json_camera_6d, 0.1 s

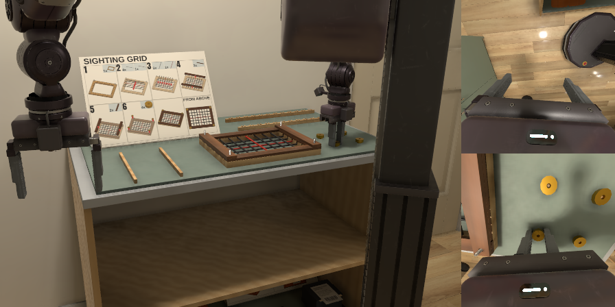R 329 -38 1460, 0 94 33, 79 -20 58, 24. L -281 55 772, 1 95 32, 98 -7 20, 110. Base. Camera 463, 0 -95 -32
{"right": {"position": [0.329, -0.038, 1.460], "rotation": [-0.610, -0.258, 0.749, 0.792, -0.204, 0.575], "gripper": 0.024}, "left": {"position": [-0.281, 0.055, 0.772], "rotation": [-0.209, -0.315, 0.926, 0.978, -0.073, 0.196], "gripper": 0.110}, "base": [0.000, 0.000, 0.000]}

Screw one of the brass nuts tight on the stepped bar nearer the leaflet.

{"right": {"position": [0.329, -0.044, 1.458], "rotation": [-0.610, -0.258, 0.749, 0.792, -0.204, 0.575], "gripper": 0.000}, "left": {"position": [-0.281, 0.055, 0.773], "rotation": [-0.209, -0.315, 0.926, 0.978, -0.074, 0.196], "gripper": 0.110}, "base": [0.000, 0.000, 0.000]}
